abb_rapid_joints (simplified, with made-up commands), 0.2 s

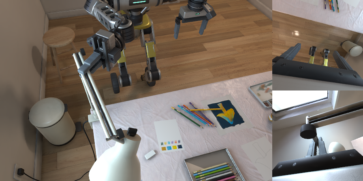R joints 116 8 -128 31 45 -61 -8, 749 -324 527, 72 -69 0, 0 0 -100, 8. L joints 131 19 -114 66 -51 98 -138, 492 125 392, 0 0 -100, 0 -100 0, 110. Torso joints 241. Camera 1116 -276 893, -59 15 -79, 25 97 0
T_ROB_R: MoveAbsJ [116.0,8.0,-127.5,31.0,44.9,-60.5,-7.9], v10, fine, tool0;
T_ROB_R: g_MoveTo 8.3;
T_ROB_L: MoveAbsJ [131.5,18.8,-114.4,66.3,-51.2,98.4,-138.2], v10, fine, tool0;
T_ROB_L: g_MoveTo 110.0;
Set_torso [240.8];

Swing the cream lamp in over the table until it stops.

T_ROB_R: MoveAbsJ [115.7,7.9,-127.7,30.1,45.0,-60.4,-8.1], v20, fine, tool0;
T_ROB_R: g_MoveTo 0.0;
T_ROB_L: MoveAbsJ [131.4,18.7,-114.5,66.2,-51.2,98.4,-138.2], v10, fine, tool0;
